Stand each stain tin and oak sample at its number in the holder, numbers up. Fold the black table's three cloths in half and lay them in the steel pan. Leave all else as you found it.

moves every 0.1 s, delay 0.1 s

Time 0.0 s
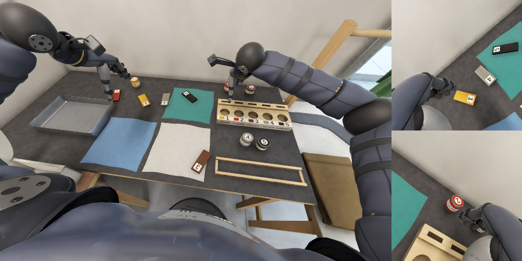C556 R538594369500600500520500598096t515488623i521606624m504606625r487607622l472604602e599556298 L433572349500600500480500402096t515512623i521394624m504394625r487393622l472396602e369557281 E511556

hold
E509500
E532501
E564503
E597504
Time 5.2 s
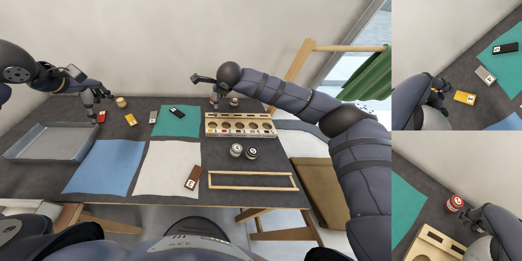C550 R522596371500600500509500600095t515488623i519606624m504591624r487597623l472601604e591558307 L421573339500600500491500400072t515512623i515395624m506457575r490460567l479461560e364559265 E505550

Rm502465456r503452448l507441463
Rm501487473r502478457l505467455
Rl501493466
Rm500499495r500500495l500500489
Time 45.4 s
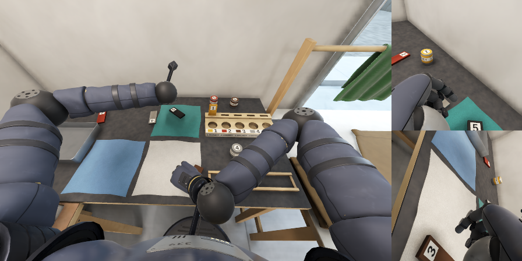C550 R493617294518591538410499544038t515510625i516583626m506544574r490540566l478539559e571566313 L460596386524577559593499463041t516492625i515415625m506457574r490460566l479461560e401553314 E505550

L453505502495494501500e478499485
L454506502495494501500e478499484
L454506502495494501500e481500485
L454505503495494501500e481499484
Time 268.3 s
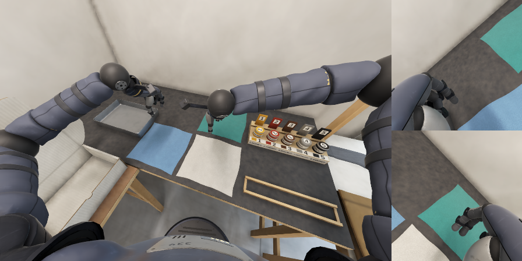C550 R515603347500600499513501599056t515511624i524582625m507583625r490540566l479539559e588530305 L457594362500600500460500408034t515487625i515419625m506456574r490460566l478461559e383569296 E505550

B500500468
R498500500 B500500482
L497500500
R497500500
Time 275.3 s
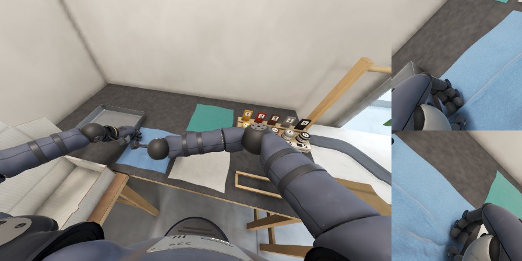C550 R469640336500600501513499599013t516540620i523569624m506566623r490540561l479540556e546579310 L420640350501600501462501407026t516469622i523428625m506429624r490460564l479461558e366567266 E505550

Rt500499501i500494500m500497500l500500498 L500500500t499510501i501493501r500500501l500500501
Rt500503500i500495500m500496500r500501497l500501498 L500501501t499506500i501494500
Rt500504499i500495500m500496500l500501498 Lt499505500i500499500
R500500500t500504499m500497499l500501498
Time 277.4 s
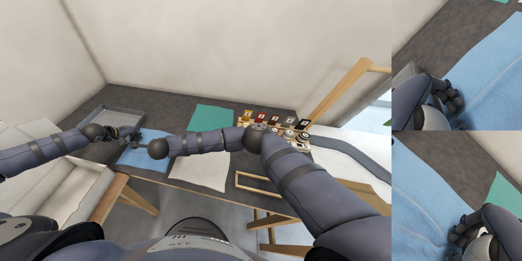C550 R469640336500600501513499599012t515534624i523561625m506561625r490541565l479539558e546578310 L420640351501600501462501407015t516463621i523431624m506435623r491460560l479461554e366568266 E505550

L499503499t501488496i499511498m499508498
Li499508498l500499498
Lt500493498i499509498m500506499r499499499
L499503499t501492497i499510498m500507498r499499499l500499499
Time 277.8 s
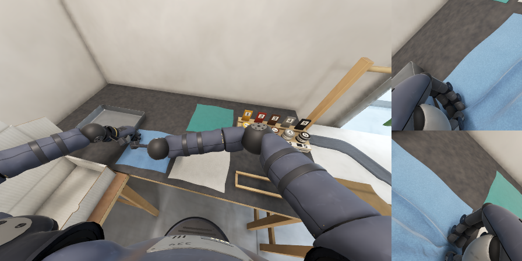C550 R469640337500600501513499599012t515534624i523560625m506561625r490541565l479539558e546578310 L420640351501600501462501407000t517453618i523439624m506441622r490459557l479459552e366568266 E505550

Rl500500501 Lt501491497m500508498l500499499
Lt501490496i499512497m500508497r500499499
Lt501488496m500509497
Lt501488495i498513496r500499499
Lt501487495m499509496r500499499
Lt501486494i498514495m499510495
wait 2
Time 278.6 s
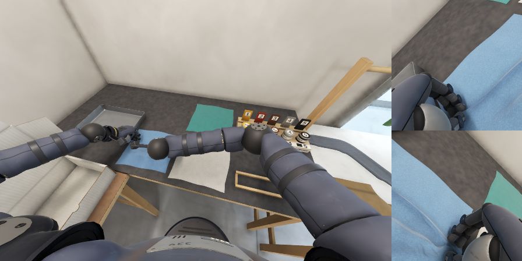C550 R469640337500600501513499599012t515534624i523561625m506561625r490541565l478539559e546578310 L420640351501600501462502407000t517453620i524440625m506443624r490457556l478458551e366567266 E505550

hold
L501505500t500488495i498513496m499509496r500500501l500500501
L501505501t499500500i499505498m500501499r500501502
L501505502t498516504i500494500m500492501r500502506l501502504
L502505502t498522504i500490500m500488501r500503507l501502507
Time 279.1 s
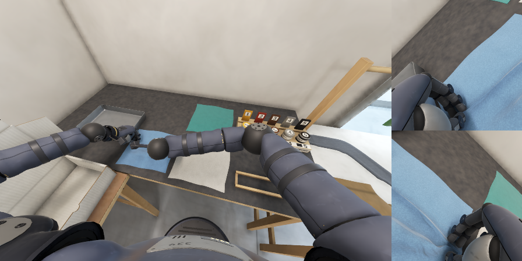C550 R469640337500600501513499599012t515534624i523561626m506561626r490541565l478539559e546578311 L420640352501600501462502407000t517456621i523441624m506441624r490458558l478459552e366568267 E505550

L501504502t498524503i501487501m500487501r500501507
L501503503t499519502i501487502m500488502l500501504
L501504503t499516502i501489502m500491502r500500502l500500502
L501504503t499513502m500493502r500500502
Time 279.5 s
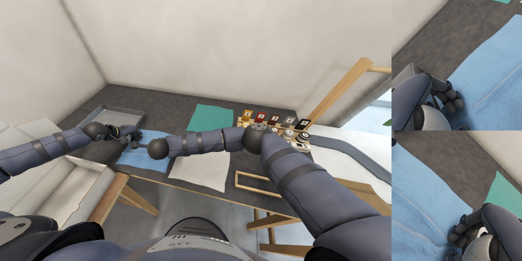C550 R469640337500600501513499599012t515534624i523561626m506561625r490541565l478539559e546578310 L421640353501600501462501407028t516474623i523432625m506431624r490460565l479461559e366569268 E505550

Lt499512501i500492501r500500501
L500505502t499511501
hold
L500504501t499507501i500495501m501495501
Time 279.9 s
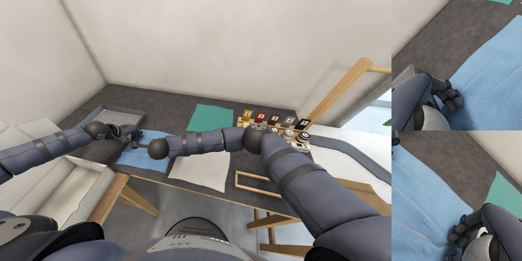C550 R469640337500600501513499599012t515534624i523561626m506561625r490541565l478539559e546579311 L421640354501600501462501407037t515479624i523427625m506428625r490460566l479461559e367569268 E505550

L500503501t500507501i501494501m500493501
L499501500t500513501i501487501m500486501
L499500499t500517500i500483500m500482500
L498499498t500518500i500483499m500483500
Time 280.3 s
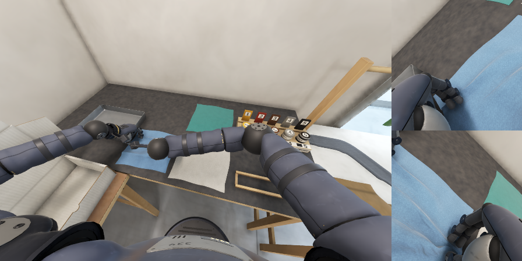C550 R469640336500600501513499599012t515534624i523560625m506561625r490541565l478539559e546578310 L421640353500600501462501407057t515489625i524417626m506417626r490460566l479461559e367569268 E505550

L498499496499500500500t500512499i500488498m500487499
L499499495499500501500t500504499i500496499
L499499495499500501500i500501500m500499500
L499499494498500501500t500499500m500502500
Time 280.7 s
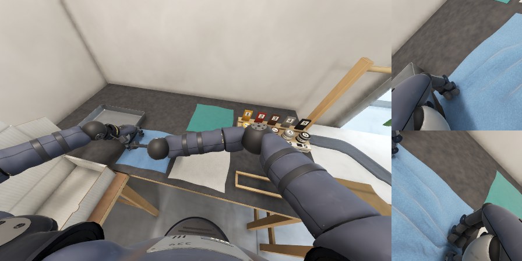C550 R469640336500600501513500599012t515534624i523560625m506561625r490541565l478539559e546578310 L421639351500600499462499407078t515499624i524407625m506405625r490460566l479461559e366568267 E505550

L499500495498501501500m500503500
L499501498498501501500
hold
L500501500
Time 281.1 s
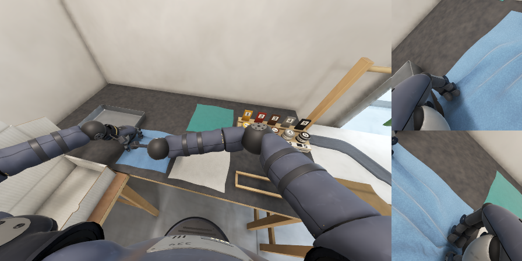C550 R469640336500600501513499599012t515534624i523560625m506561625r490541565l478539559e546578310 L420639350498600497461496408076t515499624i524408625m506408625r490460566l479461559e366568267 E505550

hold
hold
Lm500501501
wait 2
L500502499500500500500
L500503499502500499500
L500503499503500498500
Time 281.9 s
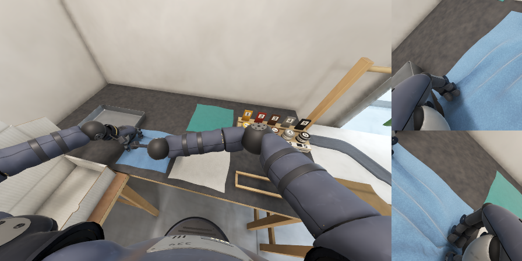C550 R469640336500600501513499599012t515534624i523560625m506561625r490541565l478539559e546578310 L420640350499600499461498408076t515499624i524408625m506408625r490460566l479461559e366567266 E505550

L500502499503500498500
L500502499502500499500
L500502500
Lt501495501i500503501m500502500
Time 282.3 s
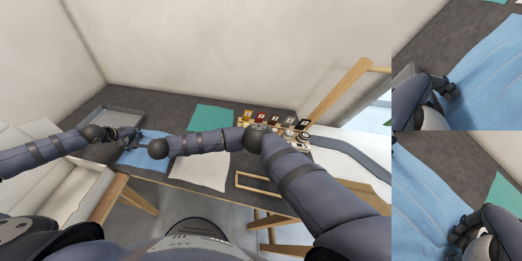C550 R469640336500600501513499599012t515534624i523560625m506561625r490541565l478539559e546578310 L420640350501600502461502408075t515499624i524408625m506408626r490460566l479461559e365567265 E505550

Lt501488500i500506500m500505499r500500498l500500499
Lt501481500i499509500m500508499r500500497l501500497
Lt501480500i499508500m500508499
L501502501t501479499i500508500m500508499r500500497
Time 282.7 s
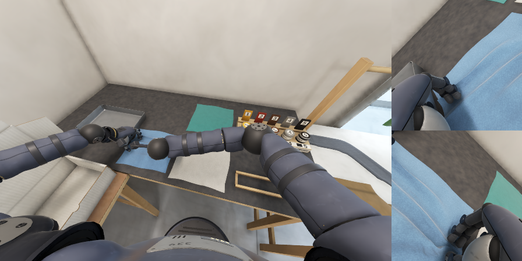C550 R469640337500600501513499599012t515534624i523560625m506561625r490541565l478539559e546579311 L420640349500600501461501408061t515492625i523417625m506415625r490460563l479461557e365567265 E505550

L501502502501500499500t500502500i501496500m500497501r500500502l500500502
L501502502t501503500i501496500m500498501r500500502l500500502
Lt501505500
L500501500t501504500r500500502l500500502
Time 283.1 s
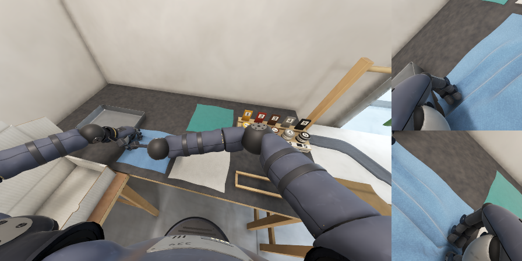C550 R469640336500600500513500599012t515534624i523560625m506561625r490541565l478539559e546578310 L420640350501600502461502408060t514490625i524415626m506415625r490460565l479461558e365567265 E505550

hold
L500502500t501498500i500501500m500501500l500500501
Lt501492500i500503500m500504500r500500499l500500499
Lt501498500i500501500m500501500r499500500l500500499
Lt501491499i500504499m500504499r500500498l500500499
Lt501499500i500501500m500501500r500500501l500500501
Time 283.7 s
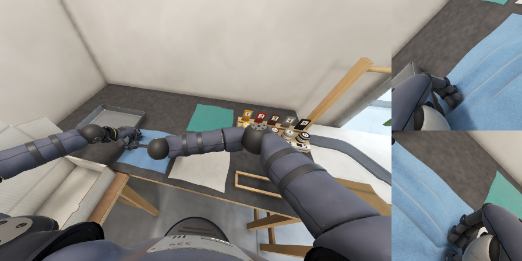C550 R469640337500600501513499599012t515534624i523560625m506561625r490541565l478539559e546578310 L420640349501600502462502408055t514488624i524419625m506419625r490460565l479461559e365567265 E505550

Lt501493500i500503500m500504500r500500499l501500500
Lt501499500i500501500m500500501r500500501l500500501
Lt501493500i500504500m500503500r500500499l500500499
Lt501497500r500500501l500500501
Lt501494500m500503499l501500500
Lt501487499i499505500m500506499r500499498l500500498
